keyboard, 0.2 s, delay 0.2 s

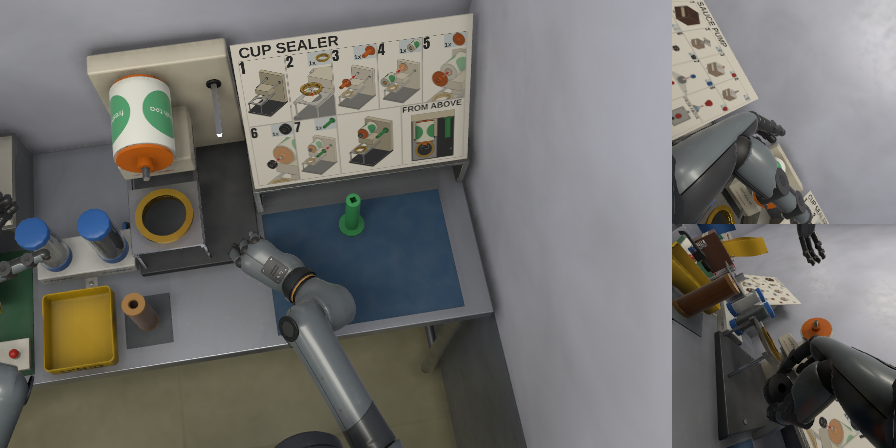R -151 1323 462, -29 74 61, -78 -55 29, 23, tips 16 15 124, 25 66 125, 6 44 64, -13 42 57. L -449 1024 390, 73 -16 66, 66 -9 -75, 96, tips 17 13 122, 29 -106 123, 6 -107 125, -18 -107 121. Base. Camera 2228, 1 93 36, 100 -1 0

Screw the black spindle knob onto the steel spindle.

R> a37 r35 w9 i12 e2 x15
